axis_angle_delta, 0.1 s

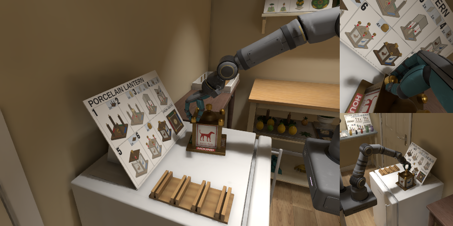R 558 55 132, -1 1 -100, 99 -10 -1, 12, tips 12 27 104, 15 53 105, 3 51 105. Base. Camera 343 727 459, 39 -83 -40, -91 -41 -3

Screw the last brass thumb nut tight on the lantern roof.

position: 0.1 0.0 0.0; rotation: -0.02 -0.01 -1.00 30.8; gripper: 0.0; thumb: 0.3 1.4 -0.5; index: 0.3 -1.3 -0.4; middle: 0.0 -0.6 -0.2
base: 0.0 0.0 0.0
